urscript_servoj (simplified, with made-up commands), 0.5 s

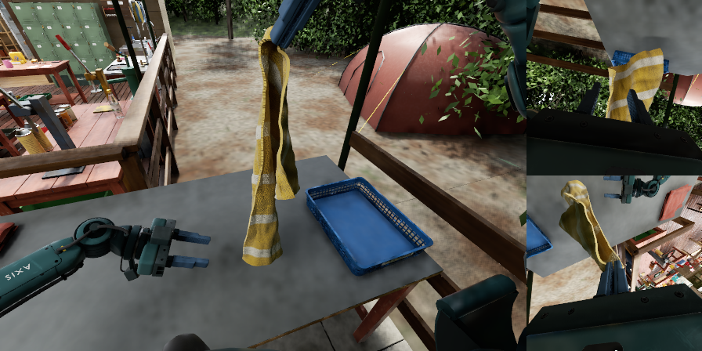R joints 115 45 -60 100 -75 100 -116, 430 -157 1418, 44 37 -82, -8 93 37, 3. L joints 56 42 -77 94 -50 49 -80, 421 16 1008, -16 -90 -41, 98 -17 -1, 48. Torso joints 506. Base. Head -18 38. Camera 111 -26 1446, 75 -24 -62, -31 -95 0
right: servoj([1.9990, 0.7909, -1.0438, 1.7441, -1.3106, 1.7413, -2.0190])
right: rq_move(248)
left: servoj([0.9782, 0.7297, -1.3493, 1.6338, -0.8710, 0.8604, -1.4014])
left: rq_move(143)
set_torso([0.506])
set_base([0.000, 0.000, 0.0000])
set_head([-0.3126, 0.6630])

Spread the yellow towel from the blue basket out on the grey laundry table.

right: servoj([1.9994, 0.7909, -1.0436, 1.7449, -1.3111, 1.7412, -2.0199])
right: rq_move(255)
left: servoj([0.9344, 0.5930, -1.3606, 1.5776, -0.8863, 0.8389, -1.4403])
